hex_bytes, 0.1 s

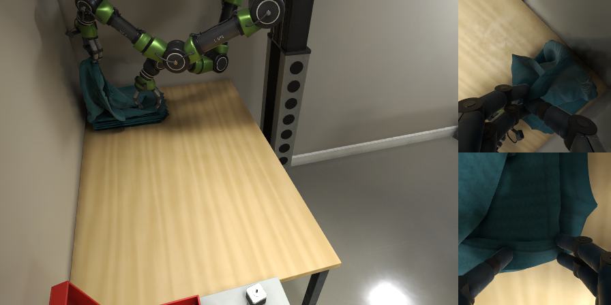R -368 807 1308, 0 100 0, 97 0 26, 50, tips 0 -34 145, 12 33 146, -12 33 146. L -532 539 1231, 0 100 0, -78 0 62, 0, tips 0 -4 142, 12 -13 143, -12 -6 147. Base. Camera 1716, 1 64 77, 100 -1 0

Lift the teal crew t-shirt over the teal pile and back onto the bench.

80080080D8008008009A5800800800800800800800800800800800800800800800FFF800800800800800800800800800800800800
